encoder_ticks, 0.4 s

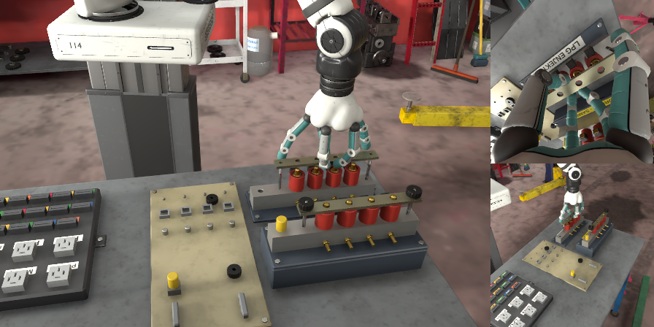R joints -61 41 99 2 38 45, 325 491 971, -1 3 -100, 97 25 0, 21, tips 0 -20 146, 89 -29 145, 11 14 146, -11 14 146, -89 -29 145. Torso joints 804. Camera 1068 368 1477, -81 -5 -58, -6 100 1
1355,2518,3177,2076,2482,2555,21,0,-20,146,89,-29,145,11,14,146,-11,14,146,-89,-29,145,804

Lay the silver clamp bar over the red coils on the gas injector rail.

1355,2519,3179,2076,2475,2555,6,0,-2,135,89,-29,145,13,2,142,-11,1,141,-90,-29,145,804
